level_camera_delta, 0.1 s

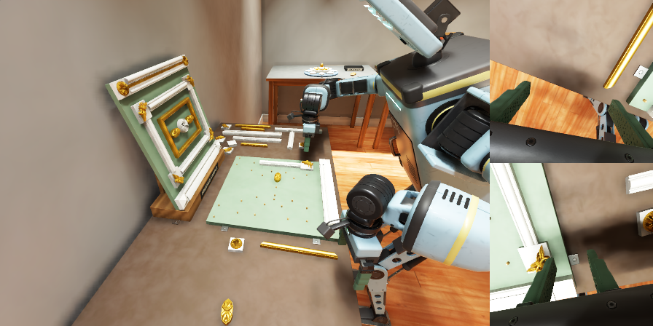R 257 536 950, -2 100 0, 22 0 98, 44. L 233 526 354, 0 100 0, 4 0 100, 110. Base. Camera 623, -3 54 84, 100 5 0

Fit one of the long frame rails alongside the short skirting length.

R505496557500500500500 L500500500
